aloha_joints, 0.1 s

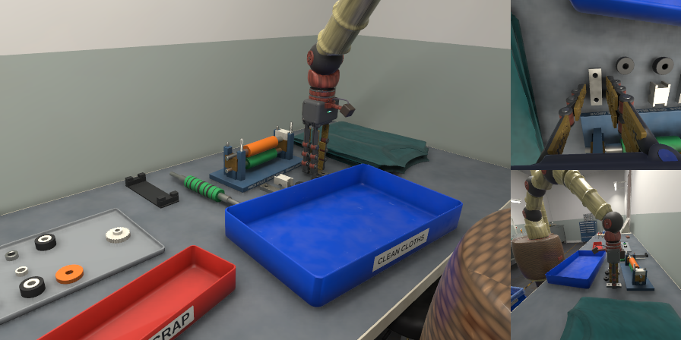R joints 22 49 26 59 0 46 -31, 703 -278 27, 0 0 -100, -14 99 0, 36. Torso joints 245. Base. Camera 28 470 434, 72 -58 -39, -62 -79 2
[0.392, 0.847, 0.451, 1.035, -0.001, 0.804, -0.533, 0.28, 0.245, 0.000, 0.000, 0.000]

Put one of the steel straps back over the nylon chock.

[0.394, 0.853, 0.452, 1.032, 0.000, 0.799, -0.534, 0.09, 0.246, 0.000, 0.000, 0.000]
